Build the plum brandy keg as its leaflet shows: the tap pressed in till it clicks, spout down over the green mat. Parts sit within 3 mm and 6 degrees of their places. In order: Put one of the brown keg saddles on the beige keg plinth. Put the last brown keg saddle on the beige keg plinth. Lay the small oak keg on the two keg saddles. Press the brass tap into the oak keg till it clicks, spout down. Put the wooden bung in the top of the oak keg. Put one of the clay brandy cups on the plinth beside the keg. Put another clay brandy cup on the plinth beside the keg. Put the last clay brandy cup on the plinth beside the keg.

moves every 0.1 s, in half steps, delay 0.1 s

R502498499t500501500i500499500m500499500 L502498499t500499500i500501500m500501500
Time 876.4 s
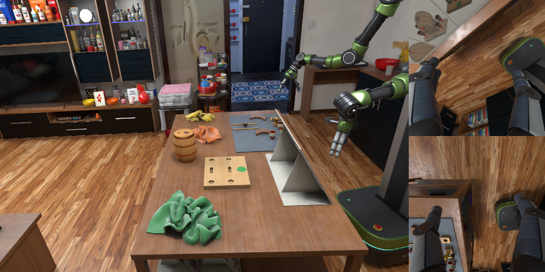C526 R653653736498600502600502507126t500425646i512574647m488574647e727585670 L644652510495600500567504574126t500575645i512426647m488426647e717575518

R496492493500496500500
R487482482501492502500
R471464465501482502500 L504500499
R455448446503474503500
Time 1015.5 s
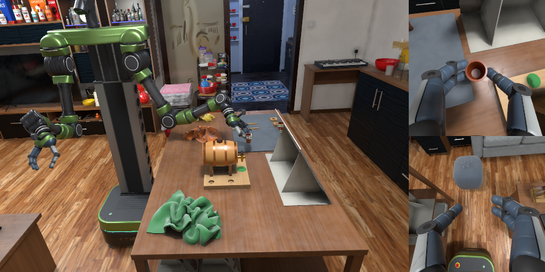C526 R313648497504573432400502496052t500465646i512534647m488534647e292655607 L547660565563573475464500407030t500523644i512477646m488476646e441649616

L372502466498538501500
L374506464498538501500
L387516461498540501500
L409534459500538500500
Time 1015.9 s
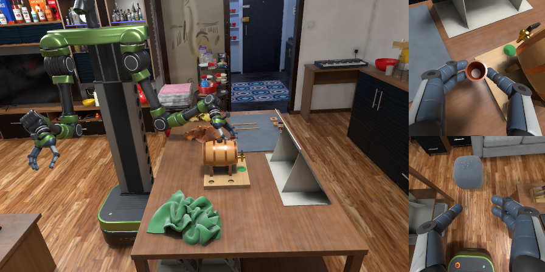C526 R313648497504573432400502496052t500465646i512534647m488534647e292655607 L525661559557573462445500417030t500523644i512477646m488476646e429653618

L441546461500532500500
L473550468
L495538478498510501500
hold
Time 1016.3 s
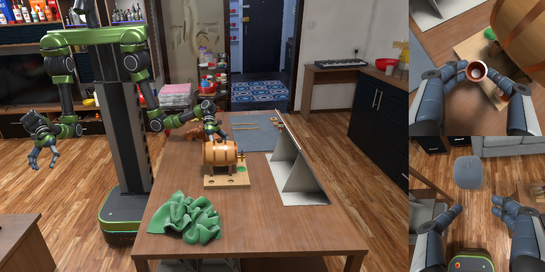C526 R313648497504573432400502496052t500465646i512534647m488534647e292655607 L516668552550573454432500427030t500523644i512477646m488476646e423655619

hold
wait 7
L500498500
L503498497503500500500
L506500495
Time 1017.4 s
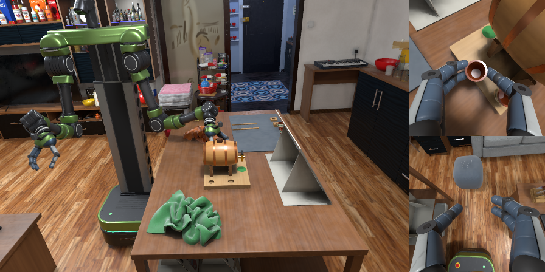C526 R313648497504573432400502496052t500465646i512534647m488534647e292655607 L516670551549573453431500428030t500523644i512477646m488476646e423655618

L509500492
L508500491503502500500
L508498491
L506498492504502499500
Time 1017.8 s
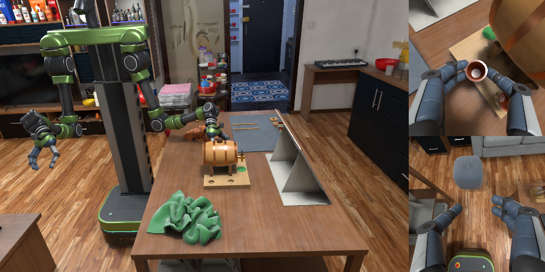C526 R313648497504573432400502496052t500465646i512534647m488534647e292655607 L518670550549574454431501428030t500523644i512477646m488476646e425654617

L508498494
L509498492504500499500
L508500491
L508500491503500500500
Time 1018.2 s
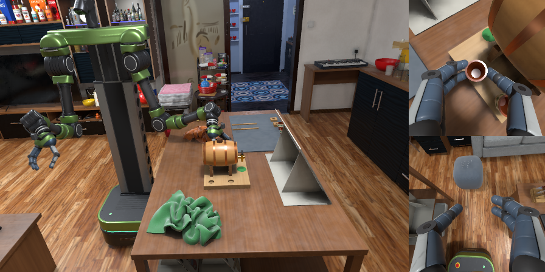C526 R313648497504573432400502496052t500465646i512534647m488534647e292655607 L519671548549575455430502428030t500523644i512477646m488476646e428654616

L506500492503500500500
L506500495
L503504497t500492498i500508498m500509497
L500508500
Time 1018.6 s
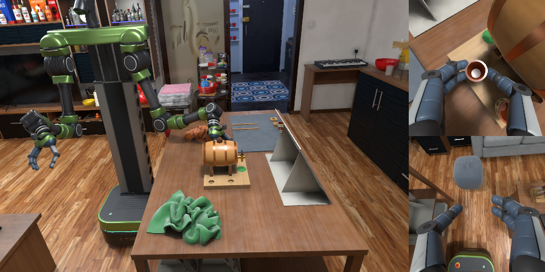C526 R313648497504573432400502496052t500465646i512534647m488534647e292655607 L521671547548576457430504428030t500523644i512477646m488476646e429653615

L498512501
L497512503
L497512503
L498510501
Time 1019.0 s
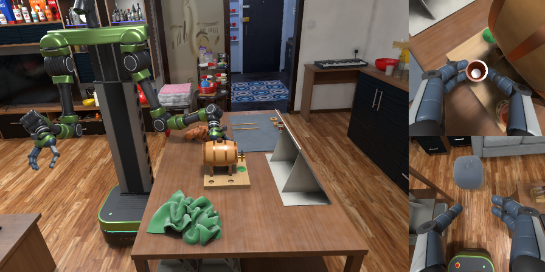C526 R313648497504573432400502496052t500465646i512534647m488534647e292655607 L521673546549576457430504428030t500524645i512477646m488477646e429653615

L500510503
L500508503
hold
L498502501
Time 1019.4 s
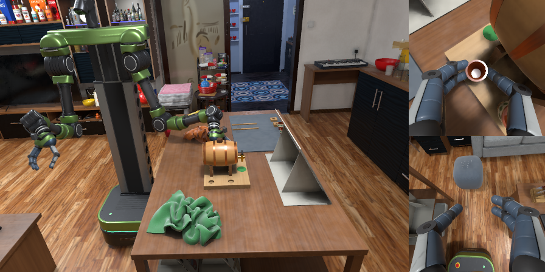C526 R313648497504573432400502496052t500465646i512534647m488534647e292655607 L521675546548576457430504428030t500524645i512477646m488477646e429653615

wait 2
Lt500495499i500504499m500505499
Lt500499500i500501500m500501500
Lt500501500i500499500m500499500
Lt500503500i500497500m500497500
Lt500504500i500496500m500496500
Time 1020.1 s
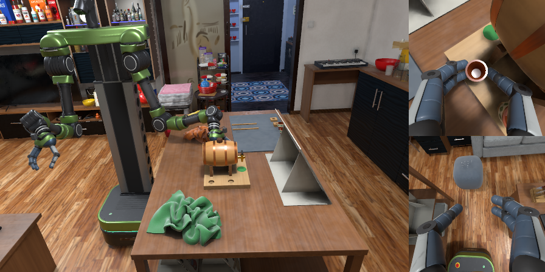C526 R313648497504573432400502496052t500465646i512534647m488534647e292655607 L521676546549576457430504428033t500525645i512476646m488475646e429653615

Lt500507500i500492500m500493500
Lt500507500i500492500m500493500
Lt500506500
hold
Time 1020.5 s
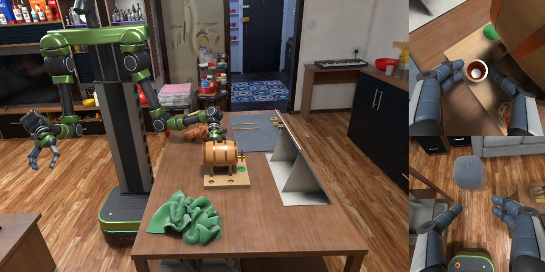C526 R313648497504573432400502496052t500465646i512534647m488534647e292655607 L521676546549576457430504428047t500532645i512468646m488468646e429653615

hold
L497488503
L494472505
L487450513502500499500
L475430523503502500500
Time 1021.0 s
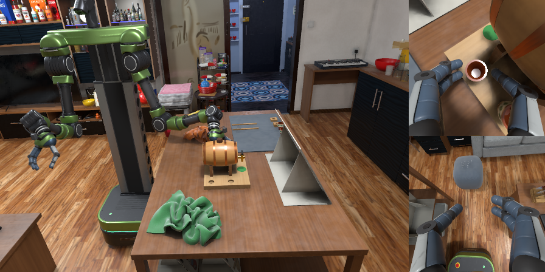C526 R313648497504573432400502496052t500465646i512534647m488534647e292655607 L521674546548576457430504428051t500535645i512467646m488467646e429653615

L451426535504502502500
L420438548508502504500
L392454546509502505500
L372466531511504507500
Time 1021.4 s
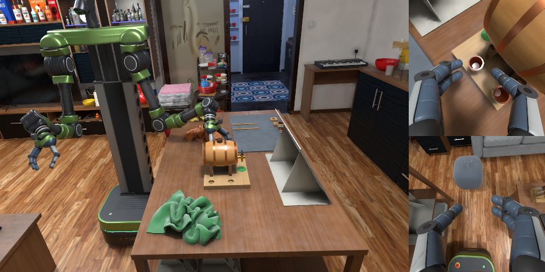C526 R313648497504573432400502496052t500465646i512534647m488534647e292655607 L514663551548577458430505429051t500535645i512467646m488467646e426654616

L363470510509504508500
L361474493506504508500
L362476482505504509500
L366478474505506509500
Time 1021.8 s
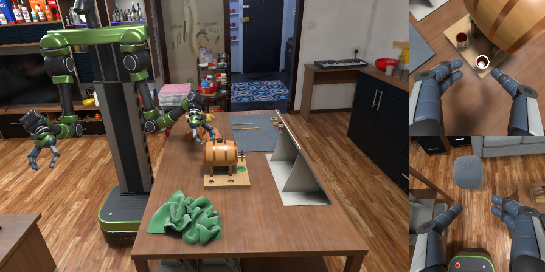C526 R313648497504573432400502496052t500465646i512534647m488534647e292655607 L492658555544581462428506430051t500535645i512467646m488467646e414657620

L382480474505506509500
L406484477
L436490486502504506500
L465494493
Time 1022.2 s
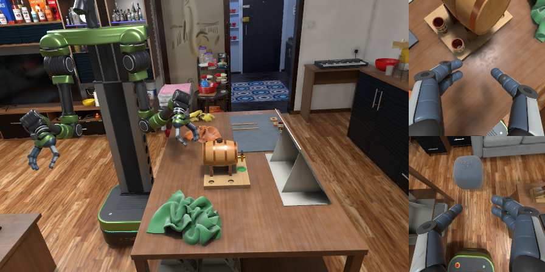C526 R313648497504573432400502496052t500465646i512534647m488534647e292655607 L471655550540584463426506432051t500535645i512467646m488467646e406658623

hold
hold
hold
hold
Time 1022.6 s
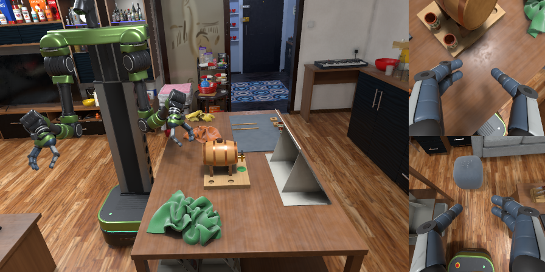C526 R313648497504573432400502496052t500465646i512534647m488534647e292655607 L467654549538585463426505433051t500535645i512467646m488467646e405658624

hold
L500500503
L501500502
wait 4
B497499499
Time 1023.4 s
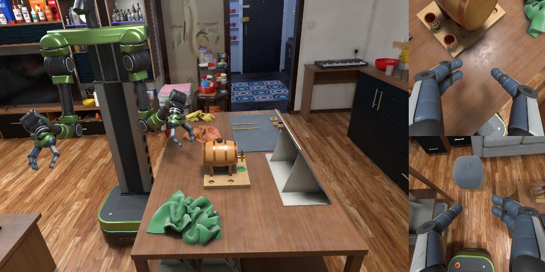C526 R313648497504573432400502496052t500465646i512534647m488534647e292655607 L467654549538585463426504433051t500535645i512467646m488467646e405658624

B490498498
L498498504 B481497497
B473496495
B466494493
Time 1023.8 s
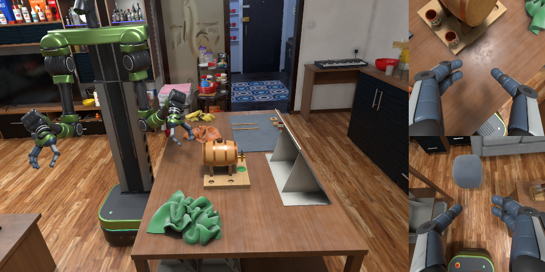C526 R311649502503573432400502497052t500465646i512534647m488534647e291655611 L466655553538585463425505434051t500535645i512467646m488467646e404658627

B459493491
B452492490
B446491489
B440490489
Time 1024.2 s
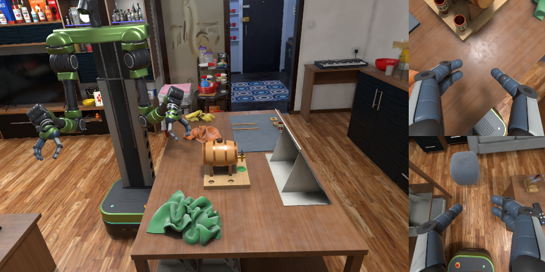C526 R305648521502573432400502499052t500465646i512534647m488534647e288655629 L461654568537585462423505436051t500535645i512467646m488467646e401658643

B436490488
B432489486
B429489485
B427488485
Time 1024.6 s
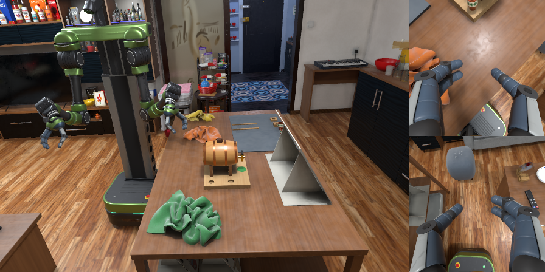C526 R297648550499573432400502503052t500465646i512534647m488534647e285655657 L455654591535585461421504439051t500535645i512467646m488467646e398658667

B426488485
B426488485
B427488486
B429489486
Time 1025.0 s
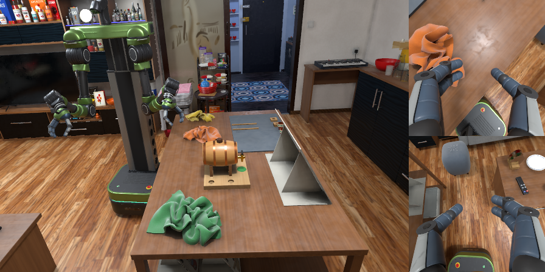C526 R289648584496573432400502507052t500465646i512534647m488534647e281655690 L448654618534585459418505442051t500535645i512467646m488467646e395658695

B431489486
B435490487
B439490488
B444491489
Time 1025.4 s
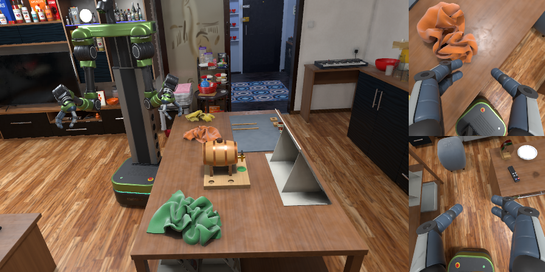C526 R284648614494573432401502511052t500465646i512534647m488534647e280655722 L444654642532585458416504445051t500535645i512467646m488467646e394658722

B450491490
B457492491
B464494492
B471496494
